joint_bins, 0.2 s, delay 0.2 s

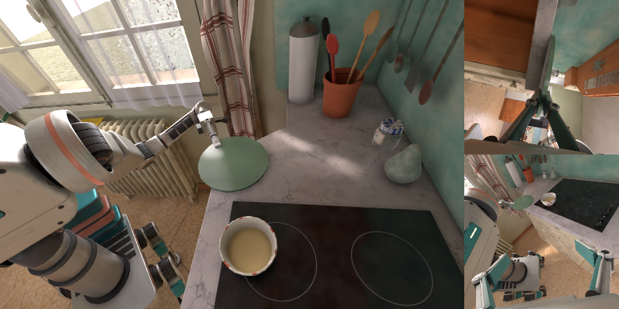R joints 84 31 -37 109 -101 112 -46, 436 -59 285, -15 74 -66, 99 11 -10, 144. L joints -33 9 97 88 -101 137 -42, 70 638 2, 96 -28 0, 0 0 100, 8. Torso joints 240. Camera 636 416 556, -63 30 -71, 58 80 -17

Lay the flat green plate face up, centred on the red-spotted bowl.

128 128 128 128 128 128 128 255 129 128 128 129 128 128 129 39 128
